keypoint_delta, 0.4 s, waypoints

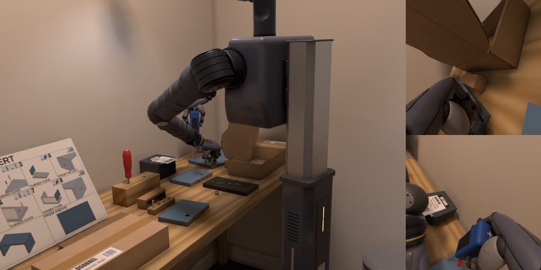R -53 371 1795, -3 100 -8, -99 -2 12, 35, tips 8 21 123, 23 70 125, 6 72 125, -10 43 56, -22 41 51. L 31 539 1733, 7 92 39, -93 21 -32, 0, tips 21 -44 80, 19 -41 122, 6 -44 74, -10 -41 66, -22 -39 60. Base. Camera 569, -1 23 97, 100 4 0

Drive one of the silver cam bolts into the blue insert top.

R502502513484498491513498487t509541484i498481494m499479492r500500500l500500500 L499504499500500500500500500t500500500i501503498m500500500r500500500l500500500 B500500500
